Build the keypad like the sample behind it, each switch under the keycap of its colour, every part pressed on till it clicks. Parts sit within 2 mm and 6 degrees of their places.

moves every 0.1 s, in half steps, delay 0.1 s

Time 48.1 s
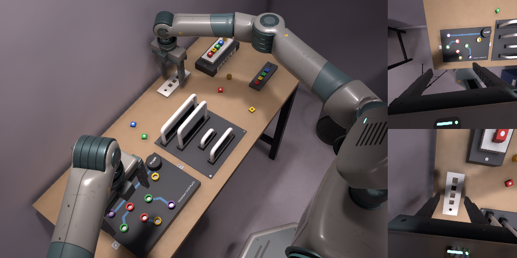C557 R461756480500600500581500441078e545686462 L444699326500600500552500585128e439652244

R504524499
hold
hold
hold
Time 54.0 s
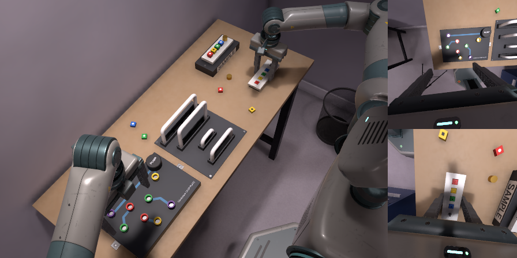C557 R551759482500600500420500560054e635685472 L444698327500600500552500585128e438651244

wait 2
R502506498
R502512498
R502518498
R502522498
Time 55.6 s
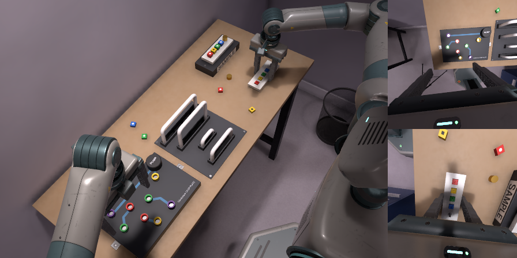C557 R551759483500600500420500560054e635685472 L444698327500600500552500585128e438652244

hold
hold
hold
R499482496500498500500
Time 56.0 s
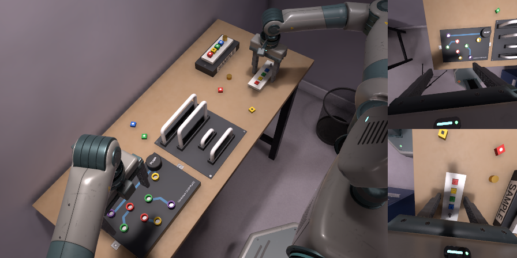C557 R551759483500600500420500560072e635686472 L444698327500600500552500585128e438651244

R499456496500496500500
R479438490500488500500
R451436480500476500500
R424450472500466500500e421482521 Le500502502
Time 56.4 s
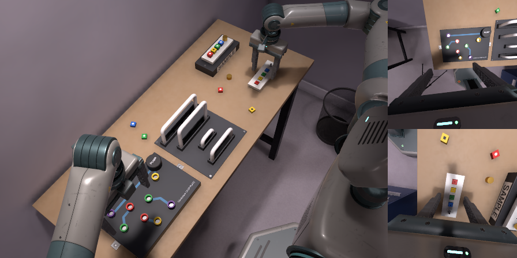C557 R549753482500600500418500557072e635685472 L444698327500600500552500585128e438651244

R407468467500460500500
R402484466500458500500
R404494464500456500500
R404500464500456500500
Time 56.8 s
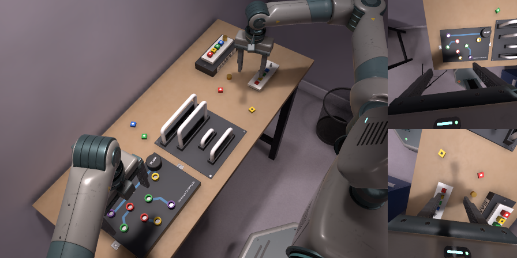C557 R535748477500600500407500537072e622682476 L444699327500600500552500585128e439652244

R402504462500456502500
R400508463500458502500
R400514463500460502500
R413520468500468502500e403502499
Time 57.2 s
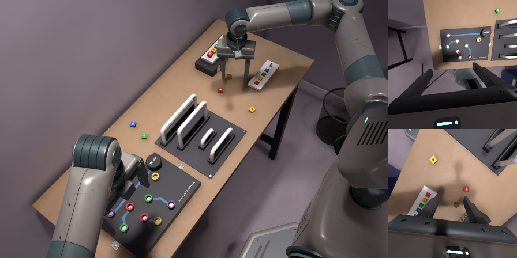C557 R519749472500600500401500514072e606682478 L444698327500600500552500585128e439651244

R433526476
R460524484
R479516490500496502500
hold
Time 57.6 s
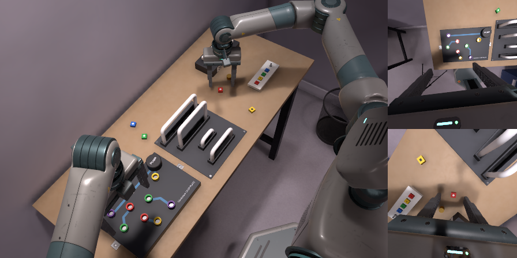C557 R508754468500600500400500502072e593683478 L444699326500600500552500585128e439652244

hold
hold
R502498500
R502500500500500500468
R502516500
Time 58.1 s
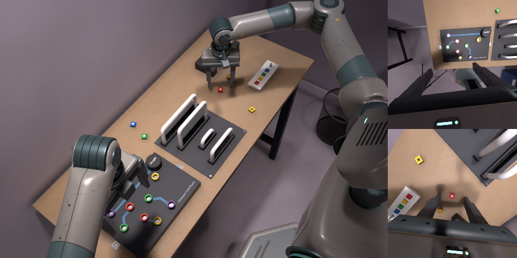C557 R507754468500600500400500502072e592683478 L444698326500600500552500585128e439652244

R502532500502498500500
R502540500
R502536500
R502522500
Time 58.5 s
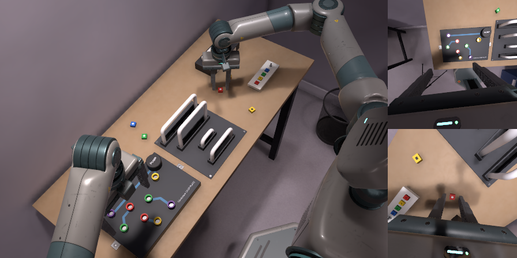C557 R507758468500600500400500501040e592685478 L444698326500600500552500585128e439652244

hold
R502502498500500500500
hold
hold
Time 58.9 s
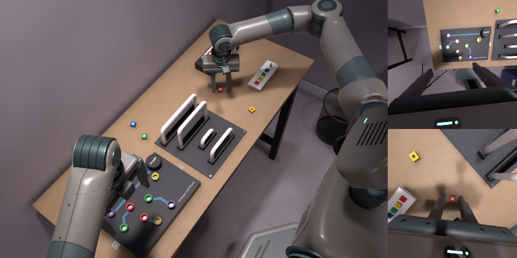C557 R508761468500600500400500501040e592686478 L444699326500600500552500585128e439652244

R502498498500500500460
hold
hold
hold
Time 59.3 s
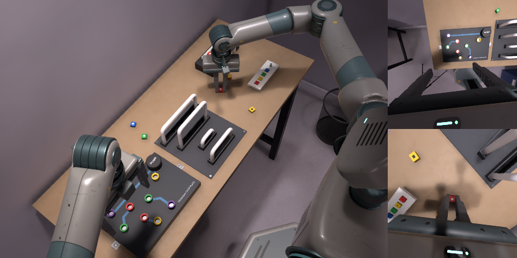C557 R508761468500600500400500501018e592686478 L444699326500600500552500585128e439652244

R506482501500502500500
R519456502500508500500
R537438502500518500500
R558438504500532500500
R573450505500542500500
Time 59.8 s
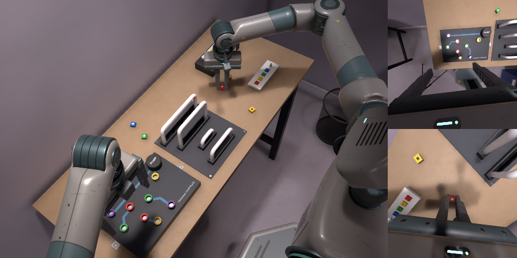C557 R510756468500600500400500505018e595684478 L444699327500600500552500585128e439652244

R579464507500548500500
R582478509500548498500
R582486509500550498500
R586492508500550498500
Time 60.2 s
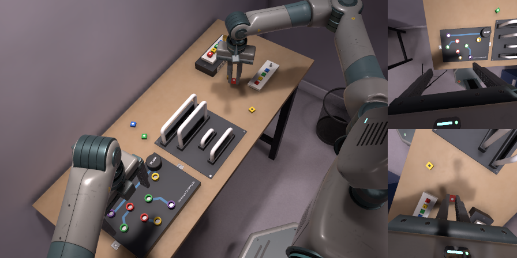C557 R522750469500600500404499529018e607683478 L444698326500600500552500585128e439652244

R590496507500550500500
R588500507500542500500
R577508508500530500500
R558510504
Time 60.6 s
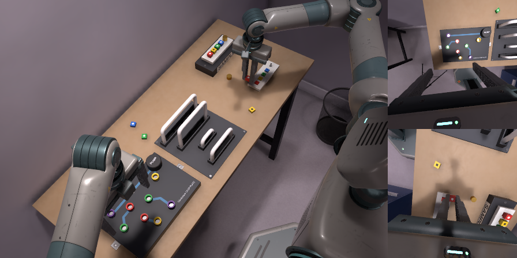C557 R536749471500600500416500554018e621683476 L444699327500600500552500585128e439652244

R533508501
hold
hold
hold
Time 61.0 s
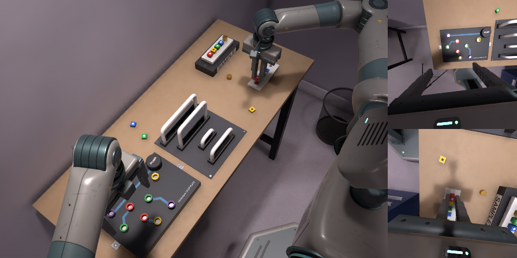C557 R543751472500600500420500560018e628684474 L444698327500600500552500585128e439652244

hold
R502506498
R502514500500502500500
R502520500
R502520500e494498501 Le498502502
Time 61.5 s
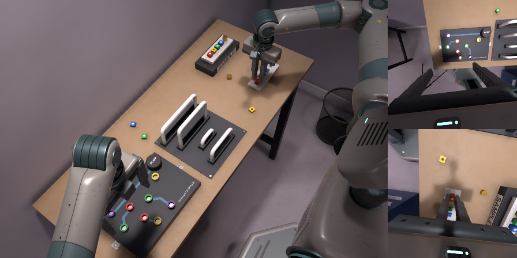C557 R543752472500600500420500560018e628684474 L444698327500600500552500585128e439652244

R502514498
hold
hold
hold
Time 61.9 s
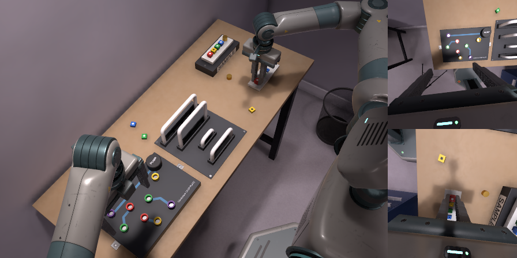C557 R543755472500600500420500560018e628684474 L444698326500600500552500585128e439652244

hold
R502508498
R502512498
R502518498
R502522498
R502524500
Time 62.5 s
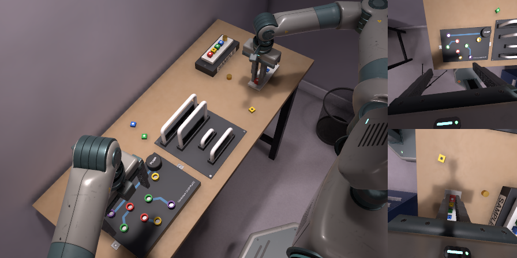C557 R543755472500600501420499560018e628684474 L444698326500600500552500585128e439652244

R502520500
R502512500
R502504500
R502502500
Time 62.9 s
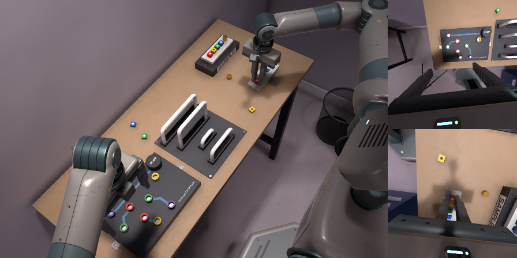C557 R543755472500600501420500560018e628684474 L444699326500600500552500585128e439652245

hold
hold
hold
hold
R502502498500500500523
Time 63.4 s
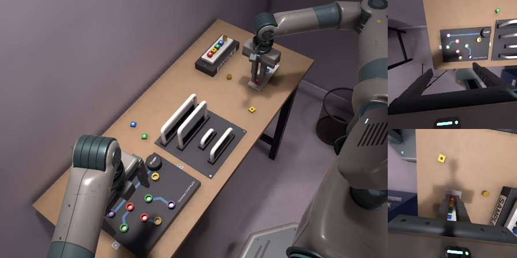C557 R543755472500600500420500560018e628684474 L444698326500600500552500585128e439652244

hold
hold
hold
R502492498502498500500
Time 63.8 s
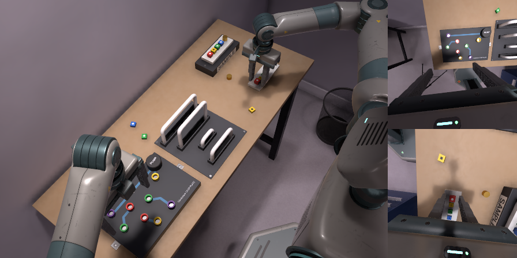C557 R543755472500600500420500560041e628684474 L444699327500600500552500585128e439652244

R501470494500492500500
R497450486500482500500
R493448469500460500500
R489460449500438500500
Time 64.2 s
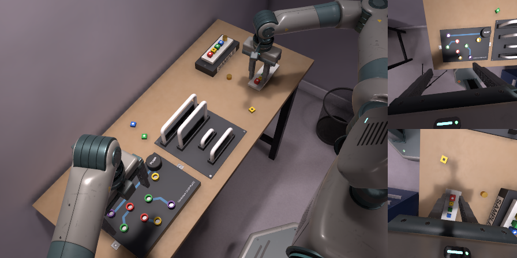C557 R543750470500600500415500553041e628683474 L444698327500600500552500585128e439652244

R486476437500422500500
R486488436500416500500
R486496436500414500500e471494506
R486500437500412500500e471492506
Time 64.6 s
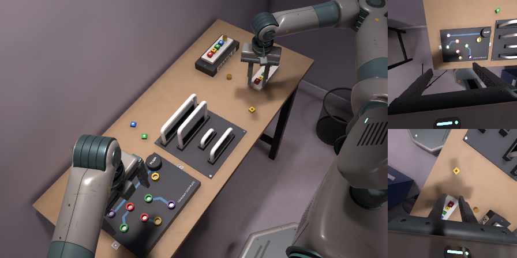C557 R541747462500600500401500516041e625683475 L444698327500600500552500585128e439652244

R486502436500412500500
R486506436498412500500
R485512434498414500500
R485520434498418500500
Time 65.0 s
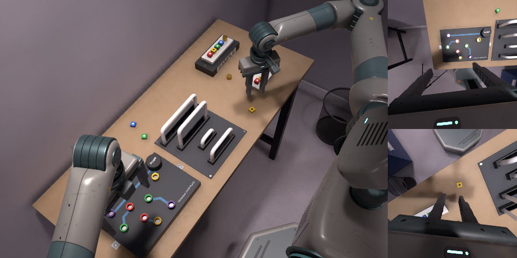C557 R538748452500600500406500467041e620682476 L444699326500600500552500585128e439652244

R488530443500438500500
R491534457500462500500
R496528474
hold
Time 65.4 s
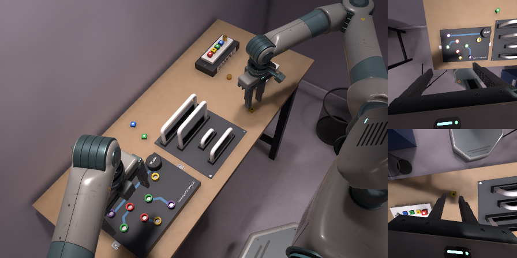C557 R536753443500600500421500438041e614683477 L444699326500600500552500585128e439652244

hold
hold
R502498498
hold
R502508498
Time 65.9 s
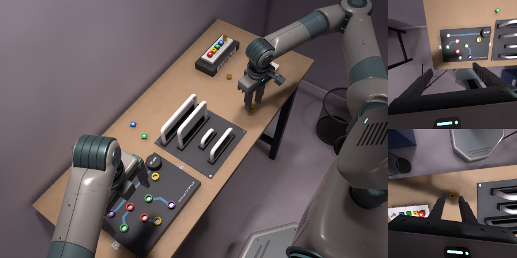C557 R536754442500600500422500437041e613684477 L444698326500600500552500585128e439652244

R502524498500502500500
R502536498
R500538500
R502530500
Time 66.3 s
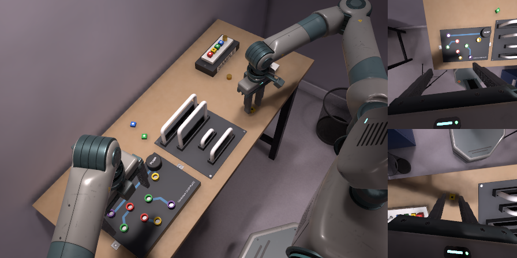C557 R536758442500600500422500438041e613685477 L444698326500600500552500585128e439652244

hold
R502506498
hold
hold
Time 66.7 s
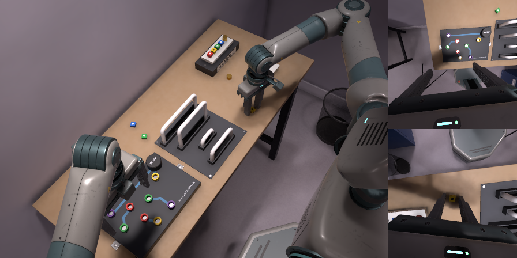C557 R536761442500600500422500438041e613687477 L444698326500600500552500585128e439652244

hold
R502498498500500500460
hold
hold
hold
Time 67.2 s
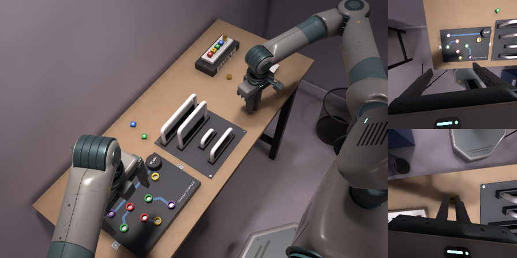C557 R536761442500600500422500438018e613687477 L444699326500600500552500585128e439652244

R503484503500504500500
R505458511500510500500e506480501
R508440525500528500500e518472496
R513434540500552500500
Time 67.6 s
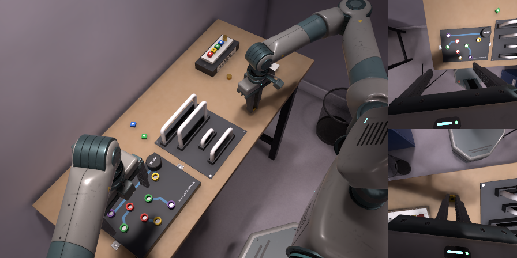C557 R536758443500600500420500440018e614686477 L444698327500600500552500585128e439652244

R518444553500572500500
R522456563500582500500
R523468567500586500500
R525478568500588500500
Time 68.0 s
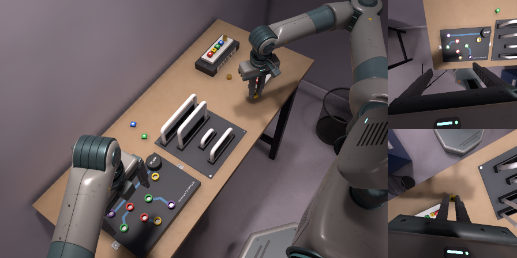C557 R539749452500600499403500475018e620683476 L444699326500600500552500585128e439652244

R524484571502588500500
R524490573502588500500
R525496574502586500500
R527502578502586500500
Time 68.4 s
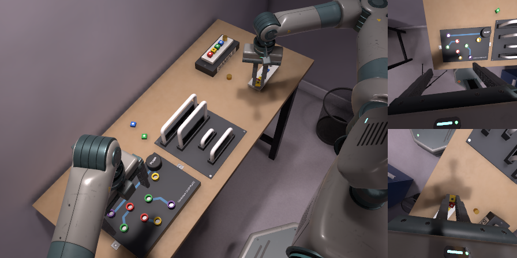C557 R543747464500600499403500525018e626683475 L444698327500600500552500585128e439652244

R526512572502570500500
R521522559500548500500
R514522538
R506514519
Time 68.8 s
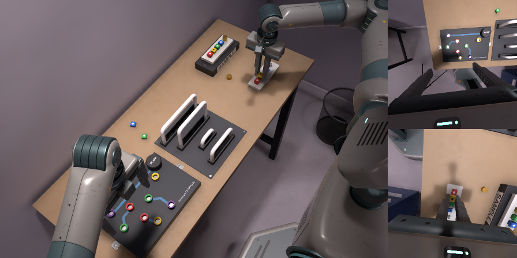C557 R546749475500600499419500558018e631684473 L444698327500600500552500585128e439652244

R504506507
hold
R502498500502500500500
hold
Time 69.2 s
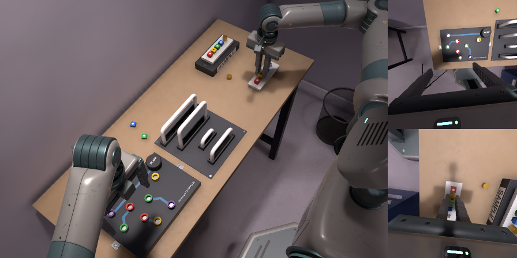C557 R547751477500600499420500560018e632684473 L444699327500600500552500585128e439652244

hold
R499504496
R499512496
R502520498
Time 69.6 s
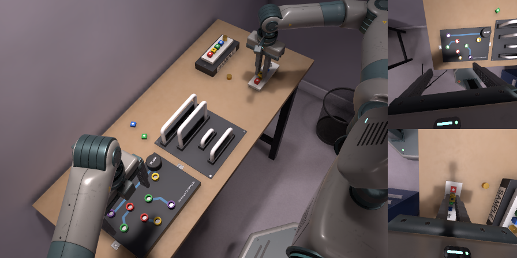C557 R547751477500600500420500560018e632684473 L444698327500600500552500585128e439652244

R502520498
R502514498
hold
hold
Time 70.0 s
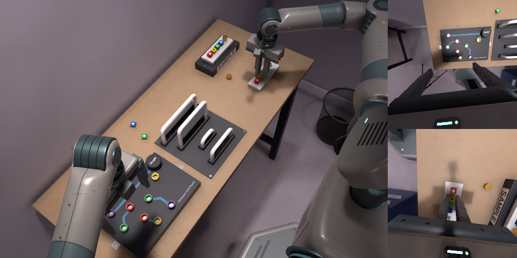C557 R547754477500600500420500560018e632685473 L444698327500600500552500585128e439652244

hold
R502508498e496494501 Le498502502
R502512498
R502518498
R502522498
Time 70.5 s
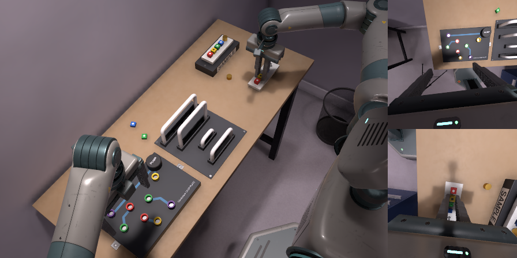C557 R547754477500600500420500560018e632684473 L444698326500600500552500585128e439652244

hold
hold
R502512500
R502504500
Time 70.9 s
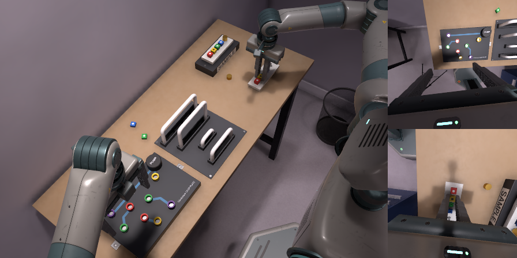C557 R547755477500600501420499560018e632684473 L444699326500600500552500585128e439652245

R502502500
hold
hold
hold
hold
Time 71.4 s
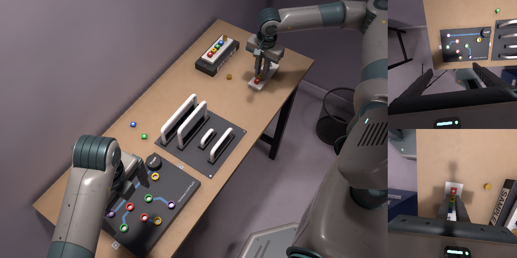C557 R547755477500600500420500560018e632684473 L444699326500600500552500585128e439652245

R502500498500500500523
hold
hold
hold
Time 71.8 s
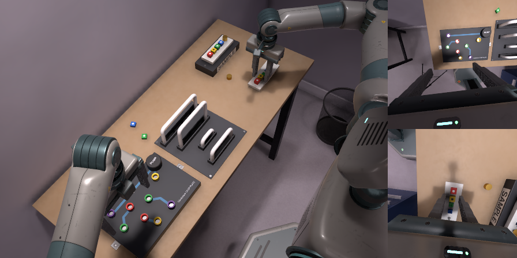C557 R547755477500600500420500560041e632684473 L444699327500600500552500585128e439652244

R497480497500498500500
R492448493500494500500
R474416485500484500500
R451390472500468500500
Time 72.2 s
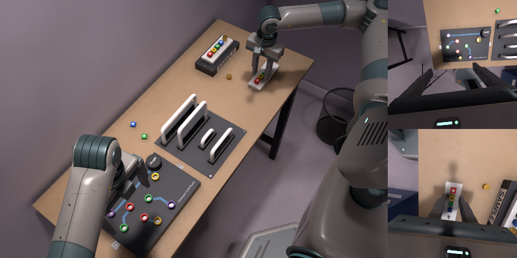C557 R546751477500600500419500558041e632684473 L444698327500600500552500585128e439652244

R423384456500454500500
R399392442500444500500e382456520
R381410432500438500500
R371428424502432500500
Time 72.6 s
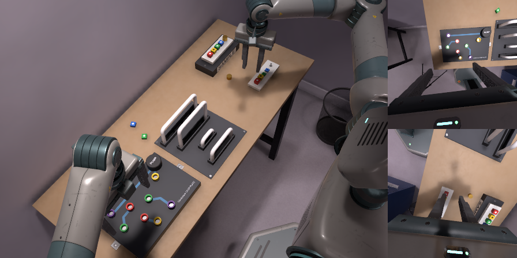C557 R533733470500600500407500536041e620679476 L444699327500600500552500585128e439652244

R364444421500430500500
R361456418500426500500
R359466418500426500500
R357472417500424502500e339476474
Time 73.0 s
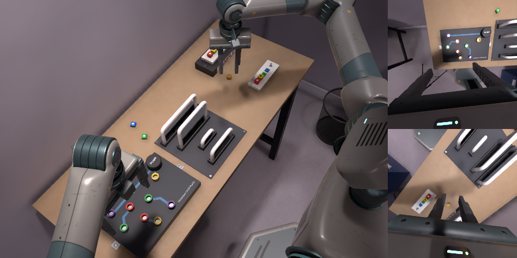C557 R508724456501600500400501492041e589672476 L444698327500600500552500585128e439652245

R355478417500422502500e340476463
R355484417500422502500
R355490417500422502500
R355492417500422502500
